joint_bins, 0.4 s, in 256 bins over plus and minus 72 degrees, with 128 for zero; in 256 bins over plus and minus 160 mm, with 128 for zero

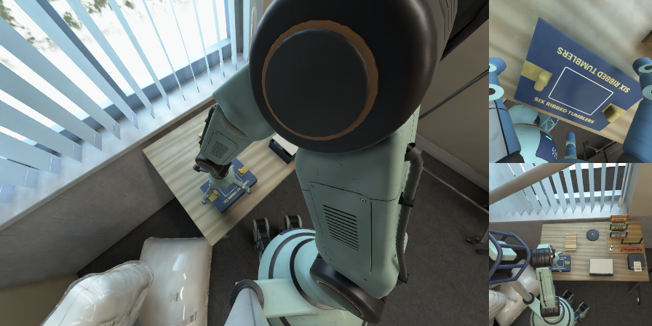R joints -45 23 128 -17 24 112, 233 269 58, -1 -1 -100, 63 -78 0, 142, tips 0 -100 134, 86 49 136, -86 49 136. Torso joints 226. Base. Camera 35 206 690, 42 -3 -91, -7 -100 0

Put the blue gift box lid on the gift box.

129 133 128 124 123 132 255 128 132 131 124 126 131 132 126 131 128 128 128 128
